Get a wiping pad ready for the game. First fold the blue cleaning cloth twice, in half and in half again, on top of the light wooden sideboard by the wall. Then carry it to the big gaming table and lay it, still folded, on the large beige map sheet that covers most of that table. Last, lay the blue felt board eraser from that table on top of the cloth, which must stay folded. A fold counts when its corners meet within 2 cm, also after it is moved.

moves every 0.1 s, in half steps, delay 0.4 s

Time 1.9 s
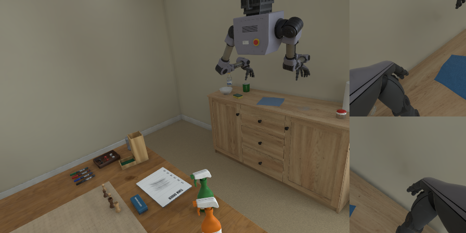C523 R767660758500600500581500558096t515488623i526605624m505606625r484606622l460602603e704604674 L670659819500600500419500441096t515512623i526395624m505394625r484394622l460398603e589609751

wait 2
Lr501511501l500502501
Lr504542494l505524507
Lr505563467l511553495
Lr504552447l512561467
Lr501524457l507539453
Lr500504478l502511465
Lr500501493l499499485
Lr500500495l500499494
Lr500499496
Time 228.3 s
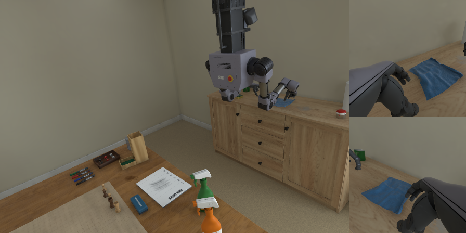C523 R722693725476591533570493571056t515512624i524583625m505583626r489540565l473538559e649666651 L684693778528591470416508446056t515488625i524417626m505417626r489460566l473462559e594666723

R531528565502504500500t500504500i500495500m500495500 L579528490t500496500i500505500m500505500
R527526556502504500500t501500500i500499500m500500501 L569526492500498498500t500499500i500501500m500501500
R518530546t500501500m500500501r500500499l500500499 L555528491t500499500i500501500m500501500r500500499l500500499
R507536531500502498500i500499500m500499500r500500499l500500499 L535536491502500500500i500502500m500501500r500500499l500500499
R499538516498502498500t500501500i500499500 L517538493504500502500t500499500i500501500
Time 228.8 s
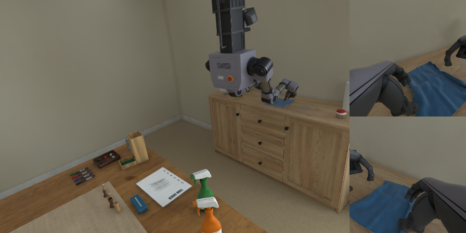C523 R731700742476590535572492569048t515515624i523578625m505578625r489540566l473538560e659657662 L706701775529590468416508446047t515485625i523422626m505423626r489460566l473462559e611657725

R498534502491502493500t500501500 L500534500507498507500t500499500i500501500
R507526491485502491500t500501500i500499500m500499500r500500501l500500501 L493526507513498511500i500501500r500500501l500500501
R513514485483502489500t500501500 L489514517515498515500t500498500
R518506479481502486500t500501500m500499500r500500499l500500499 L484506523517498517500
R518502475481500488500t500501500r500500501l500500501 L480502526517498515500
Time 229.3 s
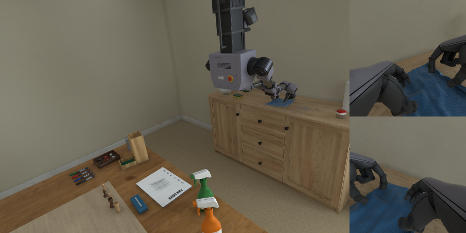C523 R735709753477590536573492568044t515517624i523576625m505576625r489540565l473538559e668648669 L719709773529591469417508445043t515483625i523425626m505425626r489460565l473462559e621648729

R518502473483500491500t500501500r500500499l500500499 L480502524513500513500
R522500472485500491500t500501500r500500501l500500501 L480502526511500511500
R522500476489500493500 L480500526509500509500
R520502474490500495500 L478500526509500509500
R520498474490502495500 L478498526507500509500
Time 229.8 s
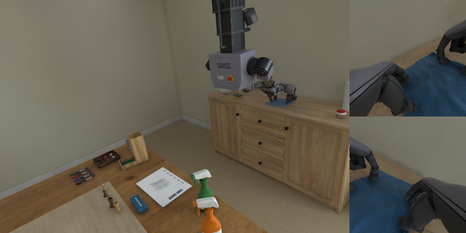C523 R738713748486597521573495568042t515518624i523575625m505574625r489540565l473538559e668646671 L715713778517597482417505445040t515481625i523426626m505426625r489460566l473462560e623646728

R517488469 L476488522
R509476467502500500500 L470476518498500498500
R501464460510498505500 L463464511495500494500
R493454459513500507500 L457454505491500491500
R484444454515500509500 L452444494487500487500
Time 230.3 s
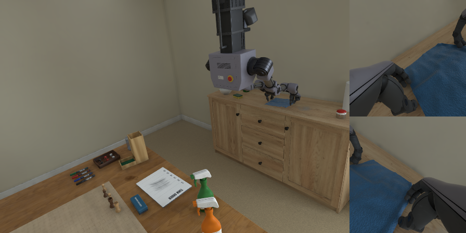C523 R744713740492599511574498568041t515519624i523575625m505574625r489540566l473538560e669647670 L709713786509599490416502445040t515481625i523426626m505426625r489460566l473462560e622647730

R468438451517498511500 L445438481483500485500
R458438450519498514500 L440438469483502485500
R456436448519498514500 L438434469483502485500
R461446459515498511500 L450448474485502487500
R472460472511498509500 L465460481489502491500
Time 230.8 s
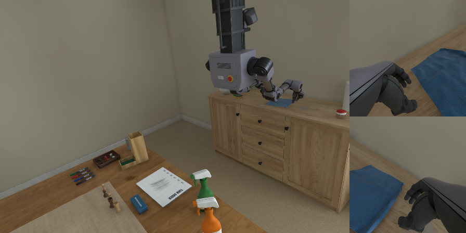C523 R744702730489598519574495567041t515519624i523575625m505574625r489540566l473538560e664656660 L699702788515598485417504445040t515481625i523426626m505426625r489460566l473462560e611656728

R487480487 L483478489
R498494496502500502500
L502500500498500500500
hold
R500502504t500501500i500499500 L504504500
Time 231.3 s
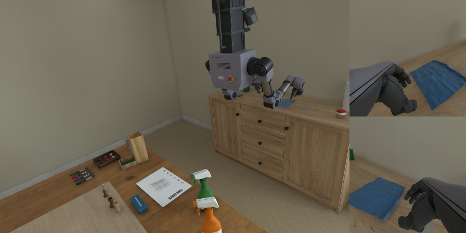C523 R733687719479592532573493568041t515519624i523575625m505574625r489540566l473538560e658665648 L685688780527592473417508445040t515481625i523426626m505426625r489460566l473462560e598665724

R504514522496500498500 L522514500504500502500
R510528543490500495500m500499500 L542528497507498507500t500499500i500501500m500501500
R515536559489500493500 L558536497509498511500
R514540567487500491500t500501500i500499500m500499500 L567542495511498511500
R514544569485502489500t500504499i500498500m500498499r500500499l500500499 L569544496513498511500t500499500
